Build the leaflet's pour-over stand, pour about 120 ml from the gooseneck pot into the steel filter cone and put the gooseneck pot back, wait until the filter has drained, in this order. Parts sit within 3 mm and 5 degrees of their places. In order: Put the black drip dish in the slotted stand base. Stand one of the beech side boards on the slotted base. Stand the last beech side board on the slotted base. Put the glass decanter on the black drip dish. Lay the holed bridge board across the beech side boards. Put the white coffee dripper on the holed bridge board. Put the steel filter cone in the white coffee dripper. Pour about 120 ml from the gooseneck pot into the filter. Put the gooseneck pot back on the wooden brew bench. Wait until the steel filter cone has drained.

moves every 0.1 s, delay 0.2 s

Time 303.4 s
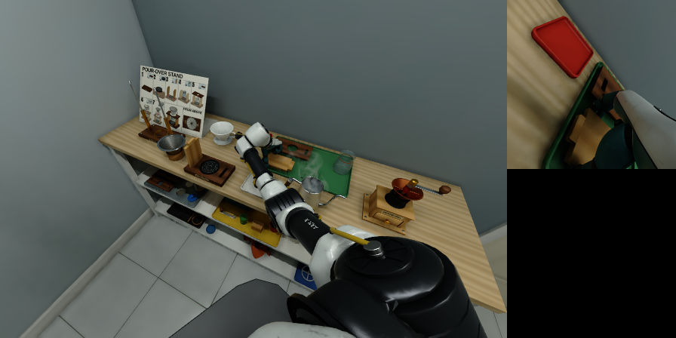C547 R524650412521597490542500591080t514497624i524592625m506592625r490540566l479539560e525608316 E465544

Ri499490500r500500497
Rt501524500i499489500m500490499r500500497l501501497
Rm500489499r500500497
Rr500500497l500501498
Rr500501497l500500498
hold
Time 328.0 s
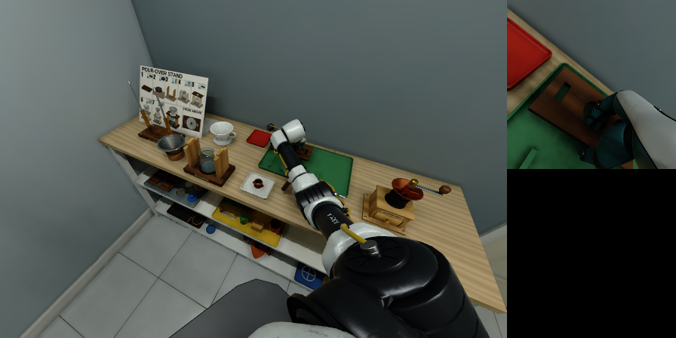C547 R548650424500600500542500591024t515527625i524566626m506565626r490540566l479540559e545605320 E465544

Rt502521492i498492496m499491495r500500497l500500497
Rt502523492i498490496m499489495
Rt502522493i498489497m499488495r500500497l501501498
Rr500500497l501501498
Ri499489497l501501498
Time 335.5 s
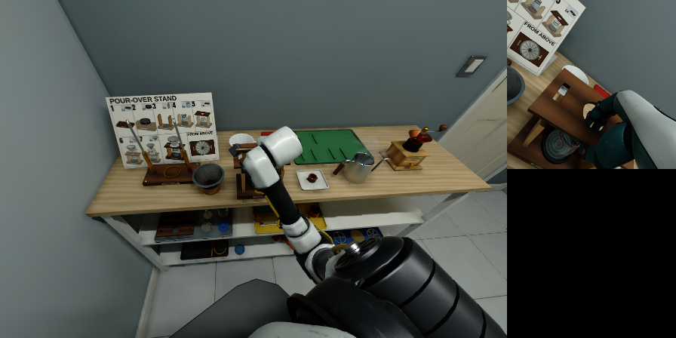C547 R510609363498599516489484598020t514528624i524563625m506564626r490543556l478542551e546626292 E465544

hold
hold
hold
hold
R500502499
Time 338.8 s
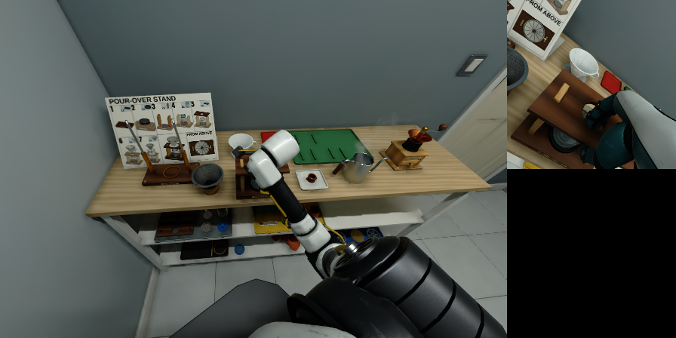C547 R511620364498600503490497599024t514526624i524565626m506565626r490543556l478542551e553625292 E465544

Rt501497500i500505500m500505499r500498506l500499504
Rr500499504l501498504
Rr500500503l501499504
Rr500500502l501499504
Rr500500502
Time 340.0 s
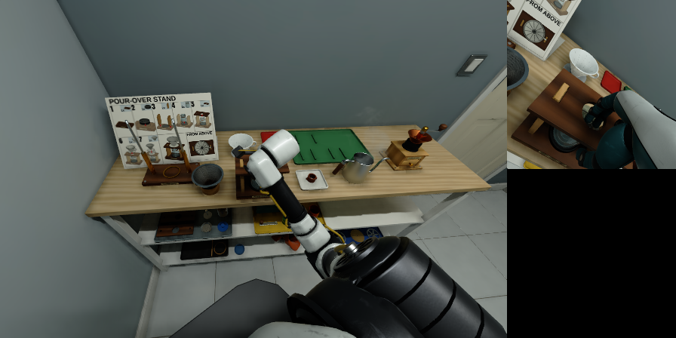C547 R511619364498600503490497599039t515520624i524574626m506574625r490540566l479539559e553625293 E465544

R491478517500497500500
R486484531500495499500
R480490543500492499500
R478493549500491500500
R477496553501490500500
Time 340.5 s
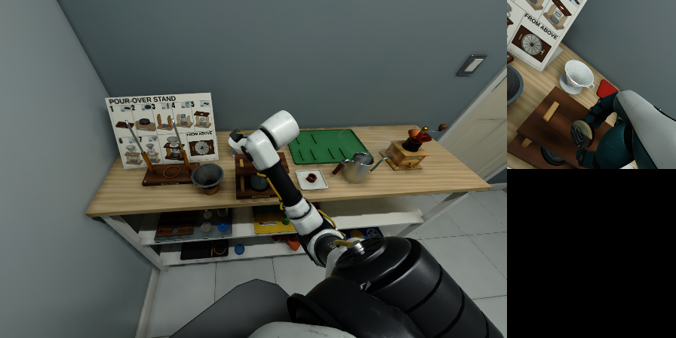C547 R509610369498600503488497599038t515520624i524574626m506573625r490540566l479539559e546620303 E465544

R477500553501490500500
R478508551501490500500
R479516549501490500500
R480522547502490500500
R480524546502491500500
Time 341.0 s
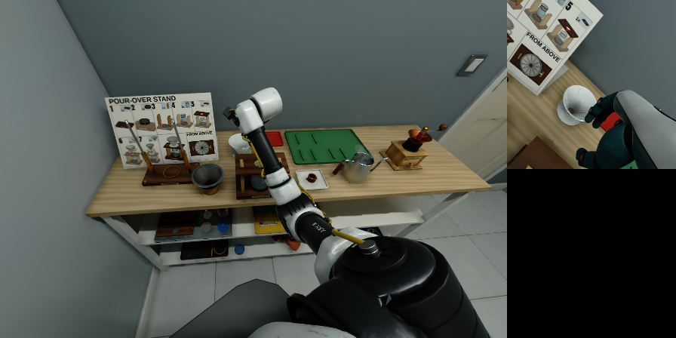C547 R498609396498600502470498595038t515520624i524574626m506573625r490540566l479539559e532610315 E465544

R481524543502491500500
R483522539502492500500
R488516529502494500500
R492509518502497500500
R496504507
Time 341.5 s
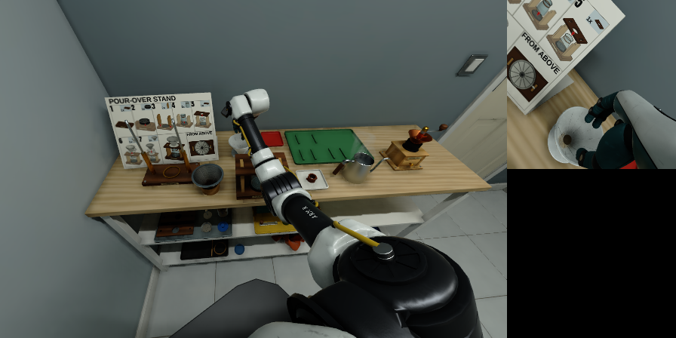C547 R488621419498600502455498589038t515520624i524574626m506573625r490540566l479539559e521598324 E465544

R499500501501499500500
hold
hold
hold
hold
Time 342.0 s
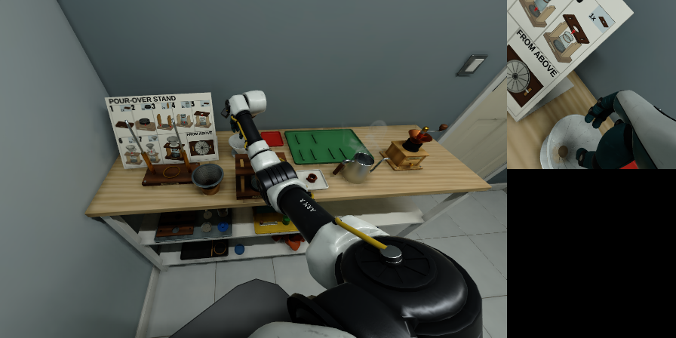C547 R486624424498600503452497588038t515520624i524574626m506573625r490540566l479539559e518593326 E465544

hold
R501498498
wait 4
Rt500494501i500509499m500504500r500500501
Rt498475500i500526497m500518500r499502515l500499504
Rt499459493i499543489m499535495r497523541l499506529
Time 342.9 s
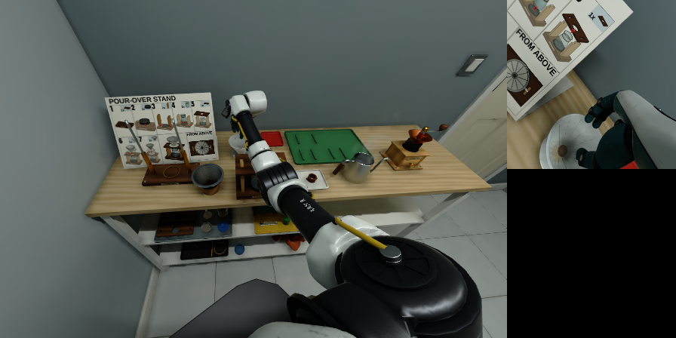C547 R486624424498600503452497588038t515520624i524574626m506573625r490540566l479539559e518593326 E465544

Rt500456485i497540486m498548485r495565545l494539545
Rt501468483i497530485r496587520l491580523
Rt498484488r500566496l491578495
Rt501494494i500506495m499508494r502530489l495546479
Rt501497497r502508495l499514488
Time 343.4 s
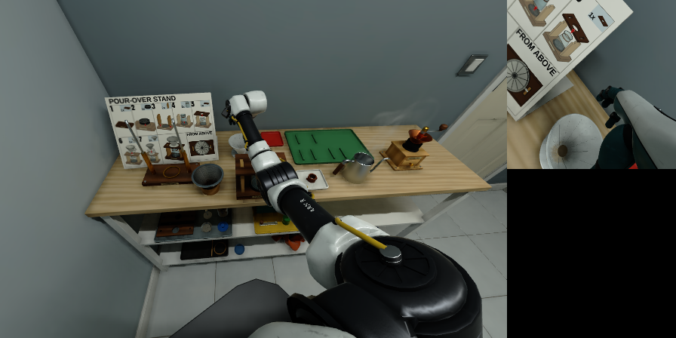C547 R486624424498600503452497588096t515475616i522620614m505617617r486582616l476560601e518593326 E465544

R500499499t501502503i500494505m500497504r501497504l502500501
R500503499500502500500t500504504i500495504m500496504r500496504
R501509498500503500500t500504504i500496504m500495504r500496504
R501517498501504500500t500503501i500499501m500499500r500498501
R501521498t500507504i500496502m500498501
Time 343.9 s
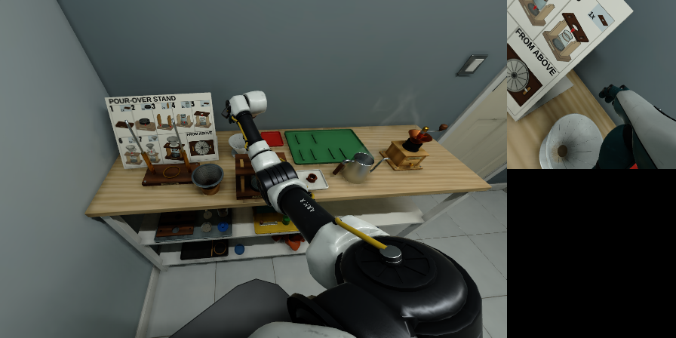C547 R486625424498600503453497588096t515466610i521625611m504626612r488627609l471621588e518593326 E465544

R500522498t500501500i500499501m500500501
R500520498t500504502i500496502m500498501
R500515499t500497499i500502499m500501500
R500510499500501500500m500501500
R500504498m500501500
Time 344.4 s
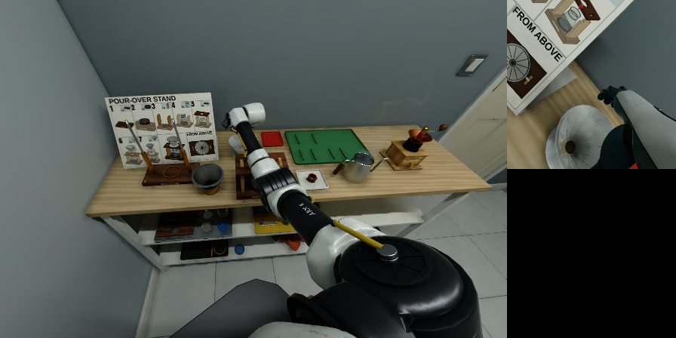C547 R487635424498600504456496590096t515471612i521622613m504624614r488625610l471621589e518596324 E465544

R499500498t500499499
hold
Rt500505503i500495504m500494504r500495504l501497503
hold
Ri500495504m500494504r500495504l501497503
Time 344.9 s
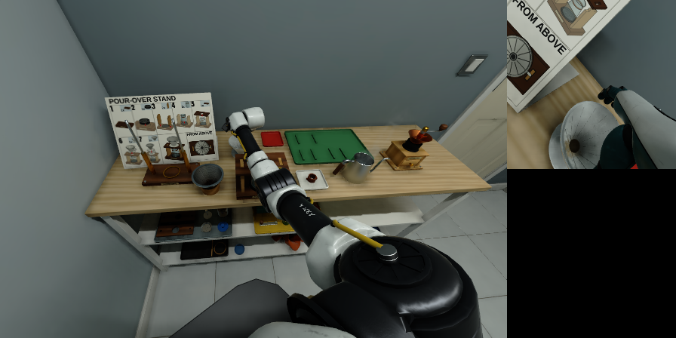C547 R486639424498600503457496590096t515469612i521624612m504625614r488625610l471621589e518597324 E465544

Ri500494504m500495504r500495504l500497503
Rt500501501i500494504m500495504r500495503l500497503
Rt500502501i500494504m500495503r500494503l500496503
Rt500503502i500495503m500494503r500495503l500496503
Rt500504502i500494503m500494503r500496503l500496504
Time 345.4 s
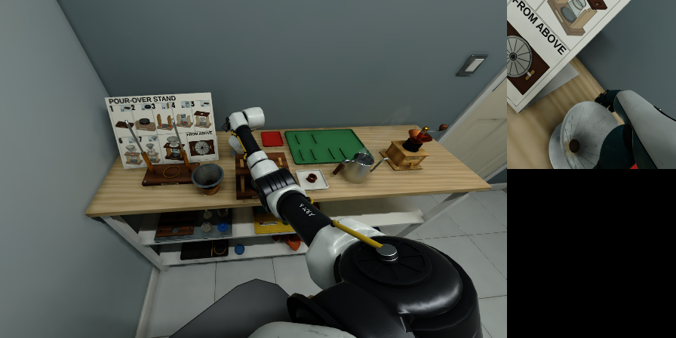C547 R486639424498600503456496590096t515475616i521615619m504615621r488616616l472615594e518597324 E465544

Rt500505503i500494504m500495503r500496503l500494505
Rt500504502i500499500m500495502r500495503
Rt500504502m500495501r500494502l500496503
Rt500498499m500495501r500494501l500495503
Ri500501500m500494501r500497500l500495503
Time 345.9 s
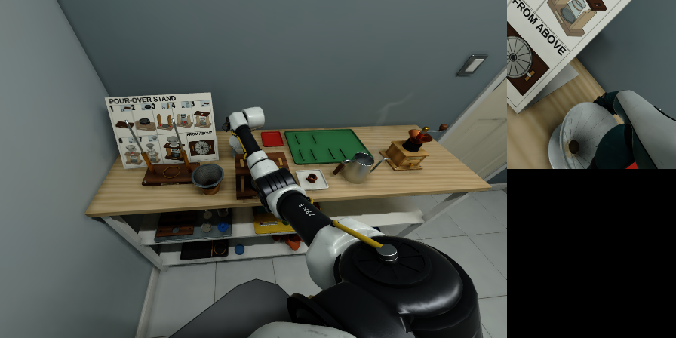C547 R486638424498600504456496590096t515480619i521610622m504608625r488609621l472608600e518597324 E465544

Rt500502501m500499500r500499500
Rt500512504i500496501m500498500r500498501
R500498498t500520506i500491503m500496501r500497501
Rt500523505i500489503m500492501r500494501
Rt499519504i499489503m500490501
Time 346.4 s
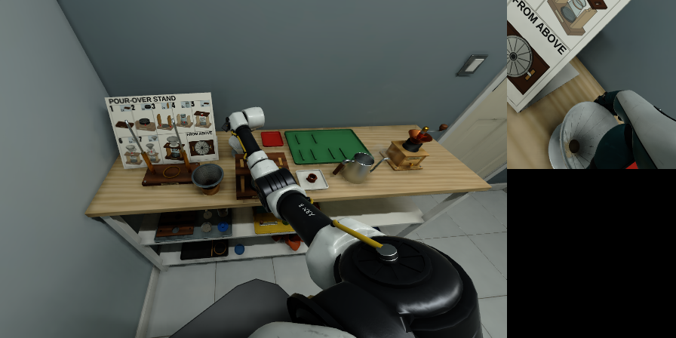C547 R486639424498600503456496590096t516483620i521610621m504604625r487606621l472602603e518597324 E465544

Rt498518503r501493502
Rt496518503r501492502
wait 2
R500493499
R500485498t495517503i500489503m501490501r502493502
R500473497
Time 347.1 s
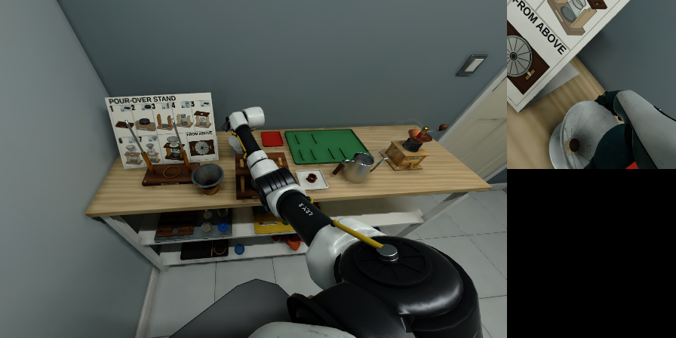C547 R486639424499600503456497590096t517486621i521610621m504604625r487606621l472602604e518596324 E465544

R502464494
R504455489500501500500t495516503
R506451484
R508449480500502500500
R509449478499502500500
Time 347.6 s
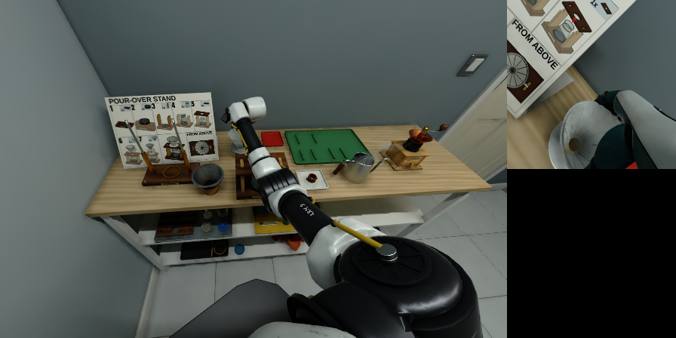C547 R487626422498600503457496590096t516485621i522609621m504604625r487606621l472602604e519597324 E465544

R509449476499502500500
R510449474499502500500
R513456468499503500500
R516464460499503500500t495515503
R518479453
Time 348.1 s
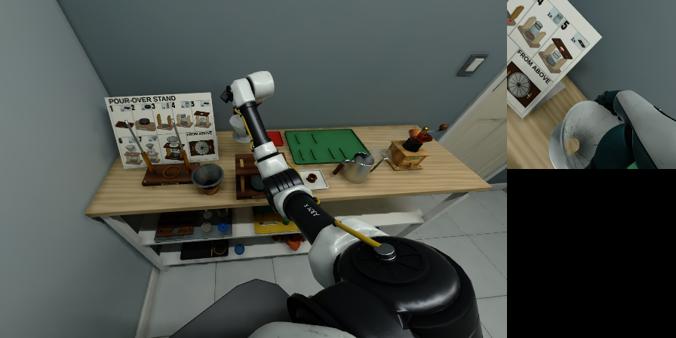C547 R492602412498600503460496592096t515485621i522609621m504604625r487606621l472602604e523598324 E465544

R520490450499502500500
R521500449498502500500
R521504449498503500500
R519508453
R516509458499502500500
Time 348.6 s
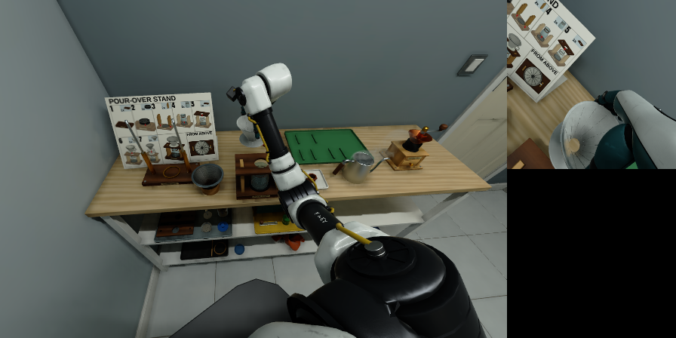C547 R501594391498600503464497593096t514484621i522609621m504603625r487606621l472602604e536605320 E465544

R512507469t497515503i498490504r502492502
R506504480
R502501490
hold
hold
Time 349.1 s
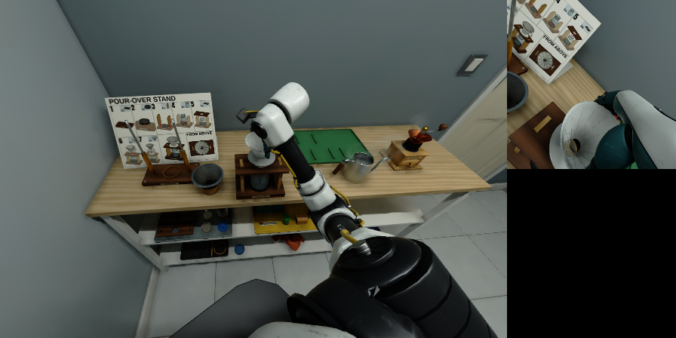C547 R508598373498600502467497594096t514484621i521610622m504603625r488606621l472602604e556610313 E465544

hold
hold
R499500498499500500500t498514503i499487503
R498503498
R498507499
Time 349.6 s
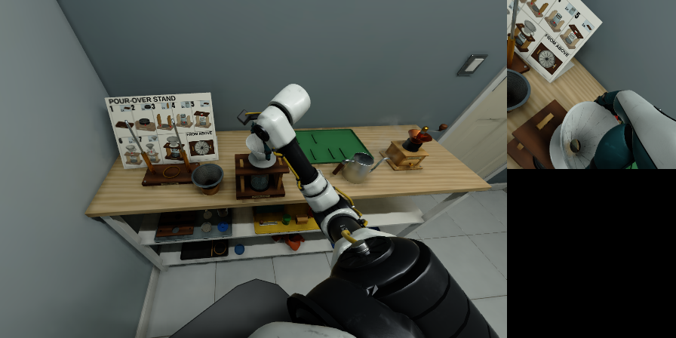C547 R509598372498600501467498594096t514484621i521610622m504603625r488606621l472602604e557610312 E465544

R498508499
R499507499
R499504498
R499501498
hold
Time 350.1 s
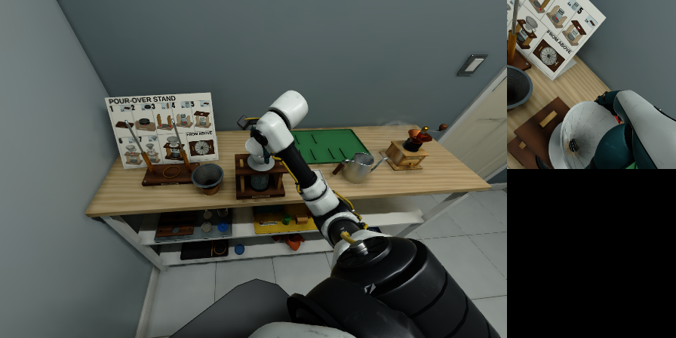C547 R508602372498600500467499594096t515484621i521609622m504603625r488606621l472602604e558611310 E465544

hold
Rt498515503i498489503m500489502
hold
R500498499t499507502i499495502m500495501r501496501
Rt499500500i501500500m500500499r501500500
Rt499498499i500502499m500502500r500502500l500502499
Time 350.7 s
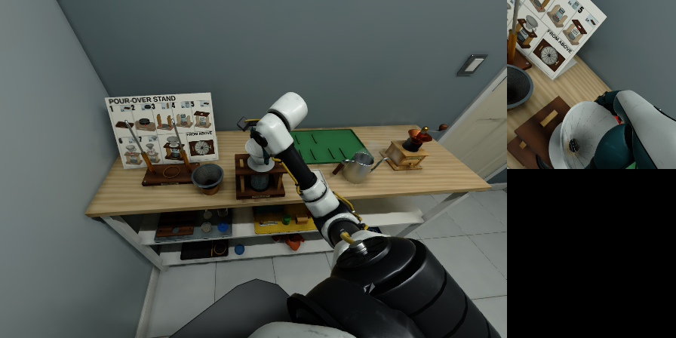C547 R508603372498600501467499594096t516484621i521609622m504603626r488605622l472602604e558612310 E465544

R499498498500500501500t499496497i500504497m500504499r500504498l500505497
Rt499493496i500511492m500516491r500510494l500510493
Rt500489493i500512491m500516490r500515491l500512490
R499498499t499494496i500506496m500512492r500511493
Rt498498498i500501501m500504498
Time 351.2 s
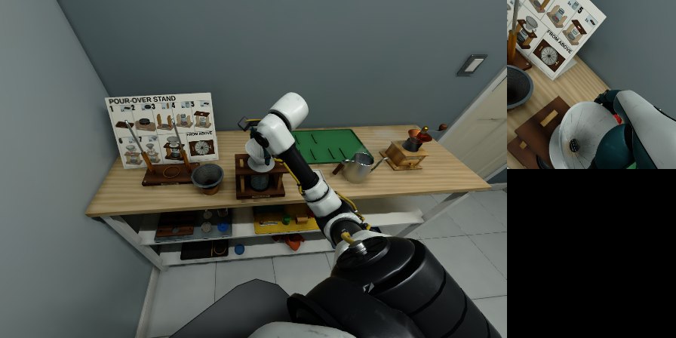C547 R508603372497600500467499594096t515480619i521612619m504607625r487609620l472605602e560611310 E465544

Rt500501500i500499502
hold
Rl500504497
hold
Rl499503497
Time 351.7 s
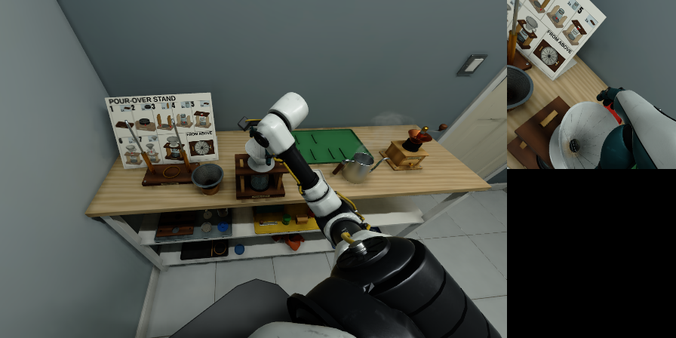C547 R508603372497600500467499594096t515473614i521621615m504622616r487622612l472614595e559611310 E465544

R499497499
R499492499
R498486499t500497498i500502498m500502498r500503498l500503497
R493477498501498500500
R484472497501495500500t500498499i500502498l500502498
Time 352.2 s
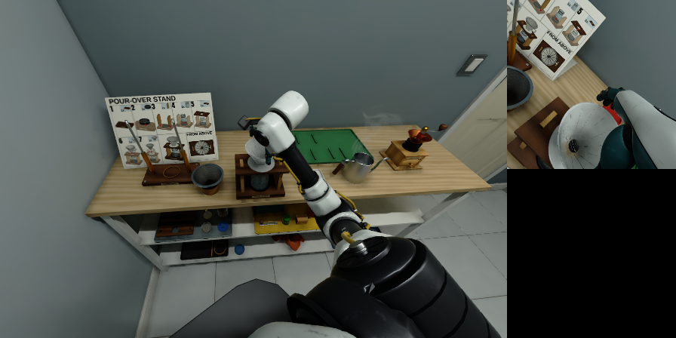C547 R508602372497600500467499594096t515473614i521621615m504622616r487622612l471618592e559611310 E465544

R468481497501491500500
R454495496501487499500
R446508495502484499500
R446514495502483500500
R450522495502484500500
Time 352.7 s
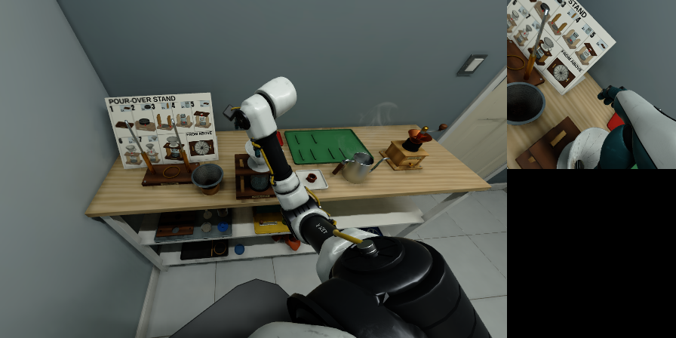C547 R495595371497600501454497589096t515470613i521623612m504624614r487625610l471620589e536612314 E465544

R455528495502485500500
R457533496502487501500
R459536496502488501500
R462535496502489501500
R468531496502490500500
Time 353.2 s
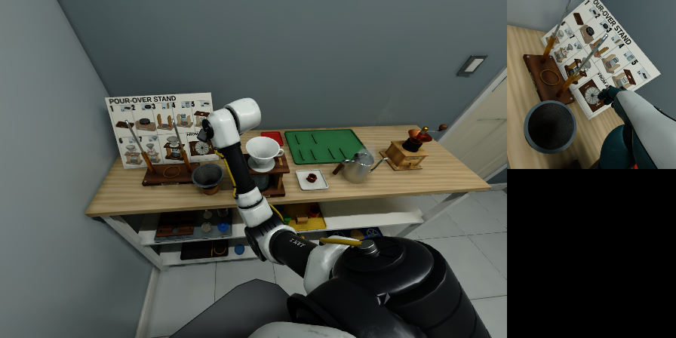C547 R471608370496600503433495574096t515470613i521623612m504624614r487625610l471620589e513617302 E465544

R476522497501492501500
R485513498501495501500
R493505498
hold
R499498498500500500500
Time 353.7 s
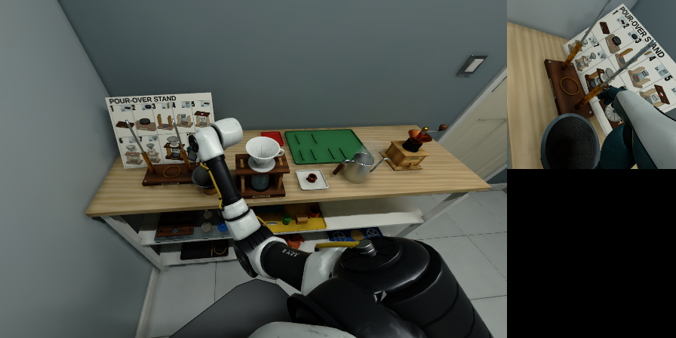C547 R459621369495600505423493563096t515470613i521623612m504624614r487625610l471620589e506619294 E465544

hold
hold
R500504499
R500510499
R500519499
R500523499
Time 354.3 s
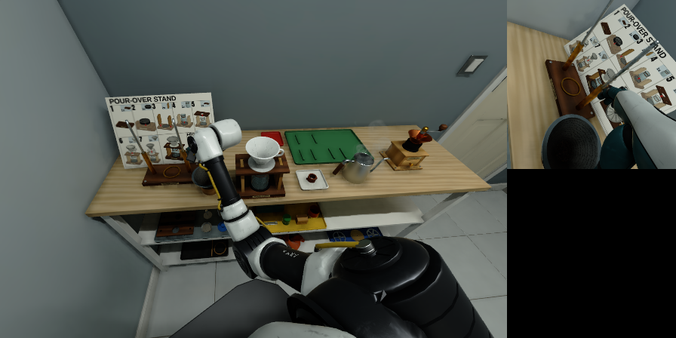C547 R458622369494600504423493563096t515470613i521623612m504624614r487625610l471620589e506620293 E465544

R500525498
R500522498
R500517499
R500512499
R500505499
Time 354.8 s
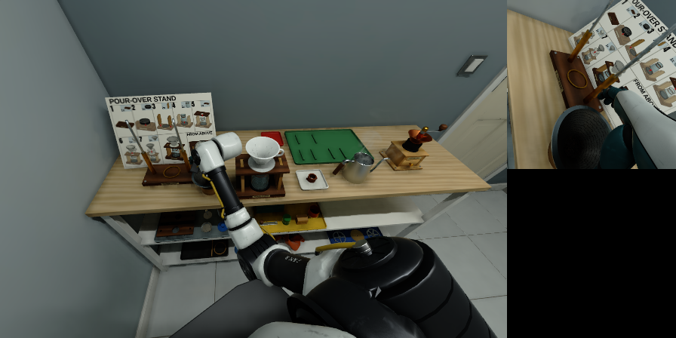C547 R458632369495600504423493563096t515470613i521623612m504624614r487625610l471620589e509623289 E465544

hold
hold
Rt500504503i500496503m500495504r500494504l501496504
R500499499500499500500t500505503
Ri500496503m500495503r500495504l501496504
R500498499i500497503m500495504r500495503l500496504
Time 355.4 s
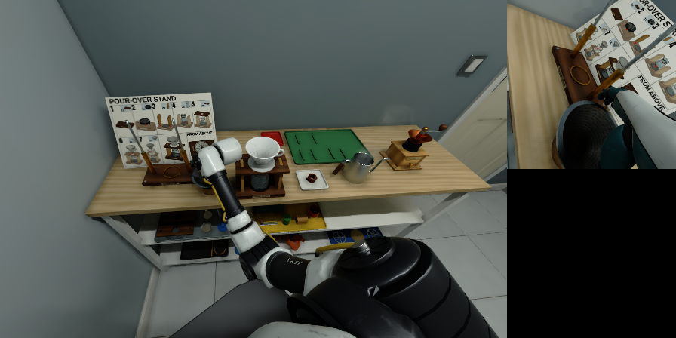C547 R458637369494600504423493563096t515471613i521622613m504623615r487623611l471619590e510624288 E465544

Ri500497503m500495504r500495503l500495504
Rt500502501i500496503m500495503r500495503l500495504
Rt500503502i500494504m500494503r500496503l500495504
Rt500504503i500494504m500494503r500496503l500495504
Rt500504503i500494504m500495503r500495503
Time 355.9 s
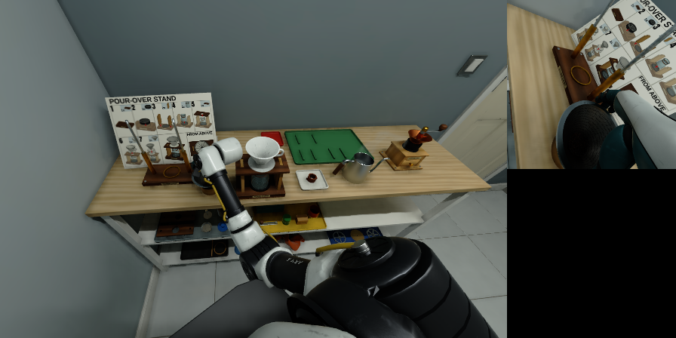C547 R458637369494600504422493563096t515476616i521616618m504614621r487614617l472611597e510624288 E465544

Rt500501500i500497501m500500499r500494503l500495503
Rt500505501i500495501m500500499
Rt500511503i500494501m500499499r500498500
Rt499511504i499494502m500497501r500498500
Ri499493503m500496501
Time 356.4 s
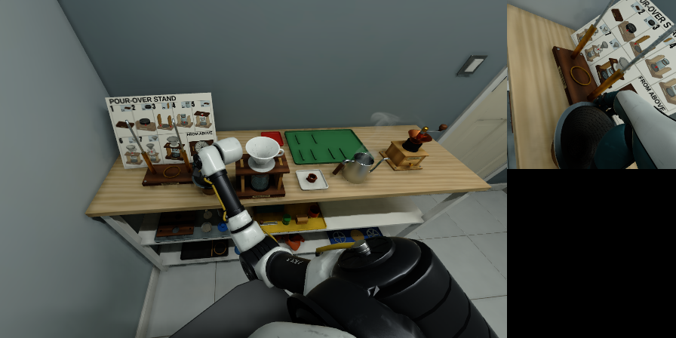C547 R458636369494600504422493563096t515478618i521612621m504611623r487608621l472604602e510624288 E465544

Rt498506502i499491503m500495501r501497501
Rm500494501
Rt497506501
hold
hold
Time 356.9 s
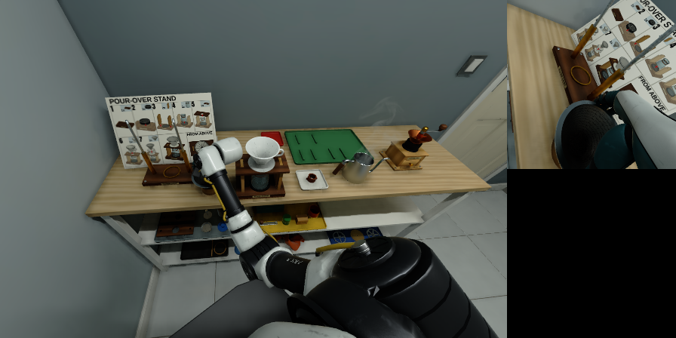C547 R458636369494600504422493563096t516482620i521613620m504611623r487610620l472604602e510624288 E465544

hold
hold
R500492498
R499485498t497505501i500491503
R499472499
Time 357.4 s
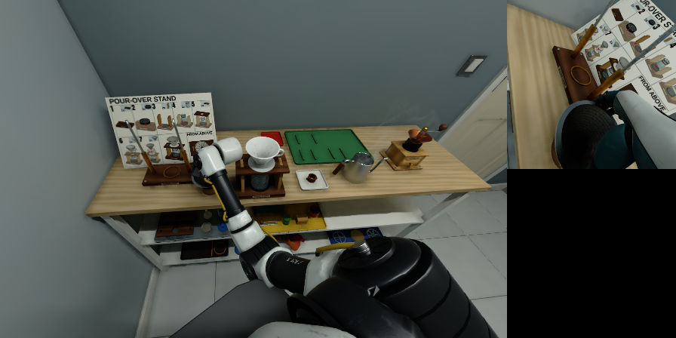C547 R458636369494600504422493563096t516482619i521613620m504611623r487610620l472604602e510624288 E465544

R499463500500501500500
R499456503500502500500
R497455506500503500500
R495451513500505500500
R493447519499507500500
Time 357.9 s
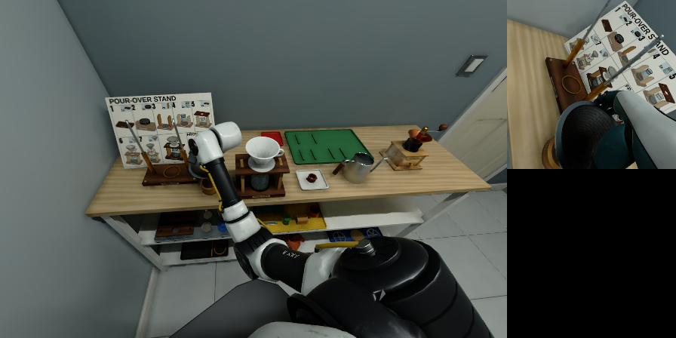C547 R458621370494600504424493564096t515481619i521612620m504611623r487610620l472604602e506620293 E465544

R492446522499508500500
R492446522499508500500
R492445522500508500500
R492445522500509500500
R493449520500508500500
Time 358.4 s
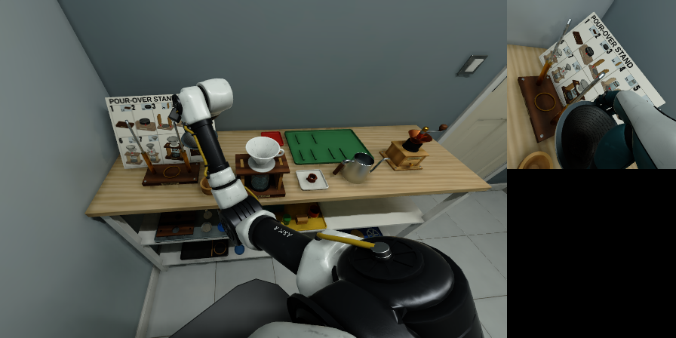C547 R455596380495600503432494573096t515481619i521612620m504611623r487610620l472604602e497605307 E465544

R493454518500507500500
R495465513500505500500t499504501r501496501
R497477508500504500500
R499489503
hold
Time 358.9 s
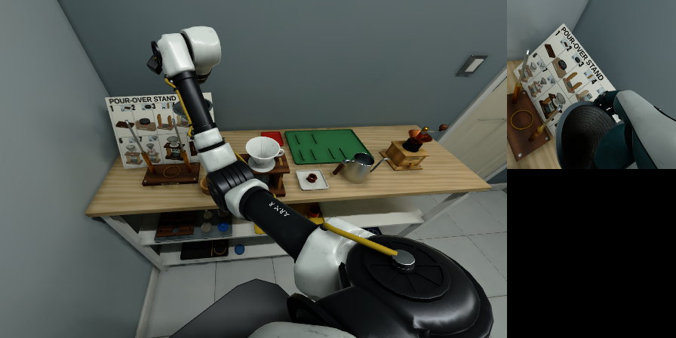C547 R452575389495600502441495581096t515481619i521612621m504611623r487609620l472604602e490584317 E465544

hold
B499500499
B492500490
B478500473
B464501454
R505494493501500501500 B453501442
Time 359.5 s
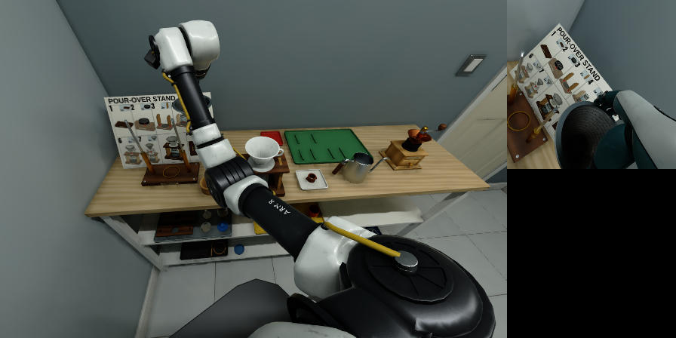C547 R452574390496600503442495581096t515480619i521611621m504610623r487609620l472604602e490582317 E465544

B450501437
B452501441
R495501502 B461501450
B475501468
hold
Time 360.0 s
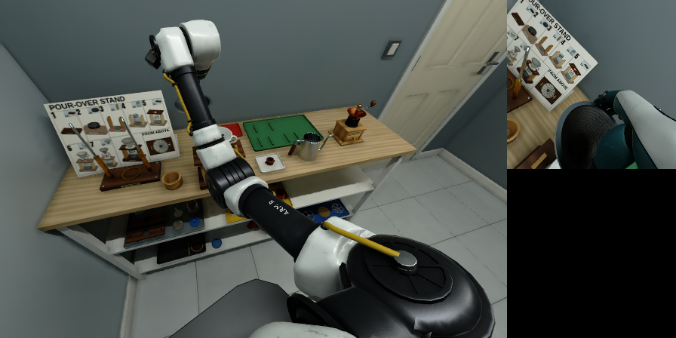C546 R451573390494600504442494581096t515480619i521611621m504610623r487609620l472604602e488582318 E465544

hold
hold
hold
hold
hold
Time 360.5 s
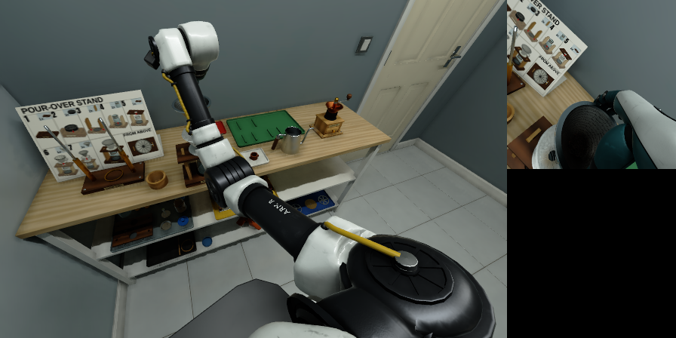C547 R451574390495600503442495581096t515480619i521611621m504610623r487609620l472604602e490582318 E465544

hold
hold
hold
hold
hold
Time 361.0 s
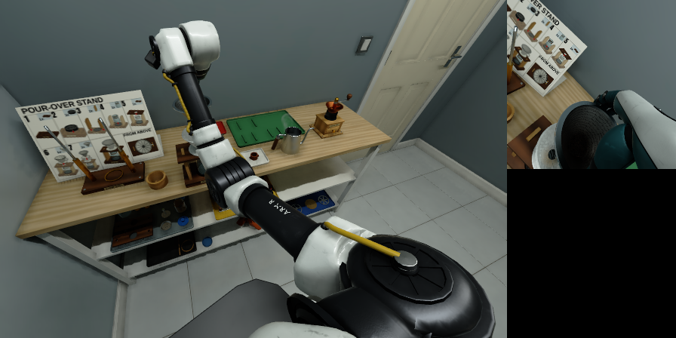C547 R451574390495600503442494581096t515480619i521611621m504610623r487609620l472604602e490582318 E465544

R500501498
R499507498
R499516498
R498523499
R499527499
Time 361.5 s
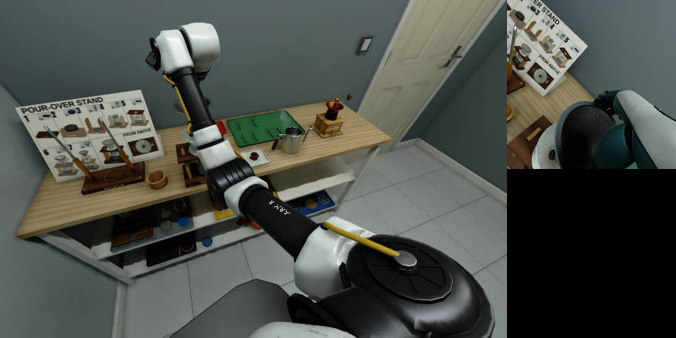C547 R451575390495600503442494581096t515480619i521611621m504610623r487609620l472604602e490583318 E465544

R499525499
R500519498
R500512498t500505502
hold
hold
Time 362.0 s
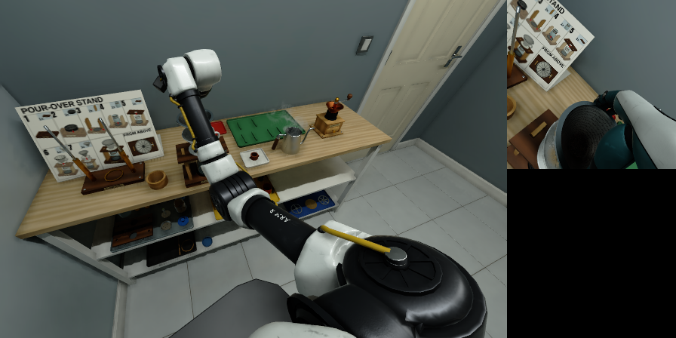C547 R451587390495600503442495581096t515480619i521611621m504610623r487609620l472604602e492591314 E465544

hold
R500502499
R500505499500500501500
R500510500499500501500
R500511500499499502500
